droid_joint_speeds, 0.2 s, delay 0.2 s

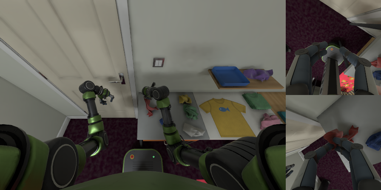R joints -19 5 123 22 -79 136, 536 -32 1035, 36 3 -93, -43 -88 -19, 0, tips 0 -6 145, 12 7 146, -12 7 146. L joints 19 13 105 43 -109 111, 528 297 964, 0 0 -100, 38 -93 0, 30, tips 0 24 145, 12 -23 146, -12 -24 147. Torso joints 673. Base. Head 0 55. Camera 105 1 1668, 57 0 -82, 0 -100 0

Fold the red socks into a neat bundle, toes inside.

[-0.10, 0.31, 0.06, 0.08, -0.50, -0.30, 1.00, 0.000, 0.000, 0.000, 0.000, 0.000, 0.000, 0.000, 0.000, 0.000, 0.00, 0.00, 0.00, 0.00, 0.00, 0.00, 0.76, 0.000, 0.000, 0.000, 0.000, 0.000, 0.000, 0.000, 0.000, 0.000, 0.000, 0.000, 0.000, 0.00, 0.00, 0.00]
